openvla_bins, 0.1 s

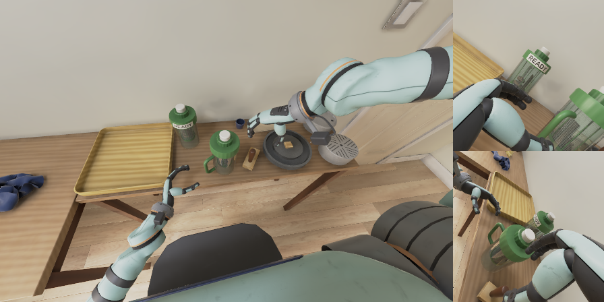R 102 -34 416, -2 57 82, -89 -39 25, 60, tips 13 3 104, 18 76 105, 4 75 105. L -120 85 507, 82 -41 40, 57 68 -46, 60, tips 12 -3 104, 18 -76 105, 3 -75 105. Base. Camera 564, 2 -57 -82

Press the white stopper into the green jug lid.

done
